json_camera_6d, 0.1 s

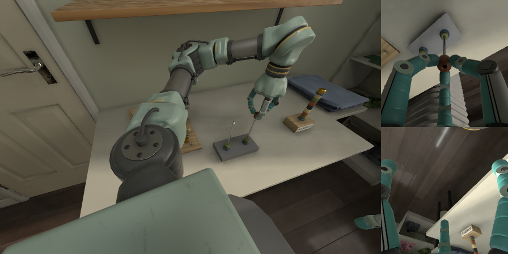R 407 187 264, 0 70 72, -38 -66 64, 142, tips 0 -82 147, 71 41 147, -71 41 147. L 248 -50 530, 0 70 72, 98 -13 13, 18, tips 0 17 146, 15 -9 146, -15 -8 146. Base. Head 67 46. Camera 549, 0 -70 -72
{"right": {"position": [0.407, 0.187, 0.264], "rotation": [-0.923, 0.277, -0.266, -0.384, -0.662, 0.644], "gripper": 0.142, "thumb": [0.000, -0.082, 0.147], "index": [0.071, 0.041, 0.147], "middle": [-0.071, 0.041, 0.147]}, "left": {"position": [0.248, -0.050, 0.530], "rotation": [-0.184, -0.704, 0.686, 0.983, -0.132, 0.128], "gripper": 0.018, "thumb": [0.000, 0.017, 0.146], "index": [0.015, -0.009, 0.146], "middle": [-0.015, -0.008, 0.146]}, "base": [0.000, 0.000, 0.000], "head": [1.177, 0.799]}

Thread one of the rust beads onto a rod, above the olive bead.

{"right": {"position": [0.407, 0.187, 0.264], "rotation": [-0.923, 0.277, -0.266, -0.384, -0.662, 0.643], "gripper": 0.142, "thumb": [0.000, -0.082, 0.147], "index": [0.071, 0.041, 0.147], "middle": [-0.071, 0.041, 0.147]}, "left": {"position": [0.247, -0.041, 0.540], "rotation": [-0.184, -0.704, 0.685, 0.983, -0.132, 0.128], "gripper": 0.002, "thumb": [0.000, 0.010, 0.143], "index": [0.006, -0.003, 0.142], "middle": [-0.006, -0.005, 0.142]}, "base": [0.000, 0.000, 0.000], "head": [1.175, 0.799]}
